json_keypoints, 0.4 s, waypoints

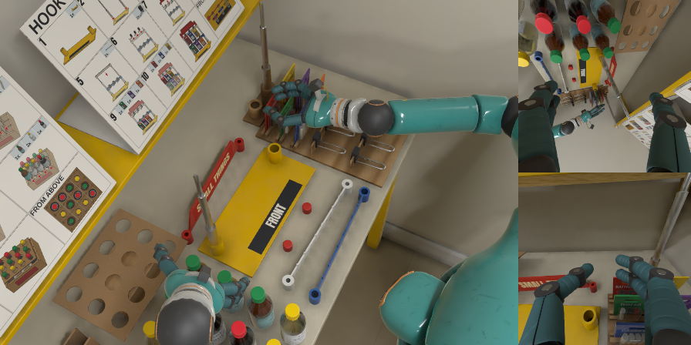R 587 -356 175, 97 4 -26, 5 -100 1, 31, tips 0 -25 146, 12 24 147, -12 24 147. L 481 94 303, 36 -54 -76, 93 12 35, 126, tips 0 75 145, 12 -74 147, -12 -74 147. Base. Camera 168 352 1208, 30 -44 -85, -88 -48 -6
{"right": {"points": [471.6, -361.5, 205.3, 586.2, -330.6, 174.4, 588.7, -381.9, 174.8], "thumb": [0.0, -24.7, 145.5], "index": [11.5, 23.7, 147.0], "middle": [-11.5, 23.7, 146.5]}, "left": {"points": [438.2, 158.9, 394.9, 549.1, 103.3, 328.9, 413.4, 85.5, 277.7], "thumb": [0.0, 75.1, 145.4], "index": [11.5, -74.0, 146.6], "middle": [-11.5, -74.0, 146.6]}, "base": [0.0, 0.0, 0.000]}

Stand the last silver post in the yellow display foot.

{"right": {"points": [507.4, -482.9, 190.2, 624.3, -456.4, 164.2, 624.8, -507.5, 164.5], "thumb": [0.0, -24.6, 145.5], "index": [11.5, 23.0, 146.9], "middle": [-11.5, 23.1, 146.4]}, "left": {"points": [438.3, 158.9, 394.4, 549.1, 103.3, 328.3, 413.4, 85.5, 277.2]}}
